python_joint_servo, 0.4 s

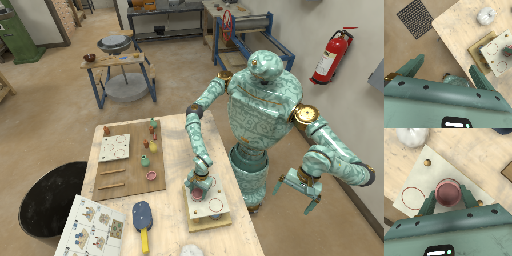R joints 96 -2 -95 54 104 -85 70, 629 34 897, 25 7 -96, 23 -97 -1, 57. L joints 74 67 -34 116 132 -138 97, 478 374 1082, 35 2 -94, 9 -100 2, 110. Torso joints 278. Base. Camera 961 347 1828, -49 -49 -72, -69 72 -3
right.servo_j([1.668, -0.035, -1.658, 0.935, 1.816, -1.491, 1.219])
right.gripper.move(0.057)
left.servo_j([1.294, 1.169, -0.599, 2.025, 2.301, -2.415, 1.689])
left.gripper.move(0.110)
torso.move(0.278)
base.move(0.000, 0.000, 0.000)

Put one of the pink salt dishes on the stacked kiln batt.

right.servo_j([1.665, -0.034, -1.660, 0.938, 1.812, -1.487, 1.220])
right.gripper.move(0.073)
left.servo_j([1.295, 1.168, -0.599, 2.024, 2.302, -2.416, 1.690])
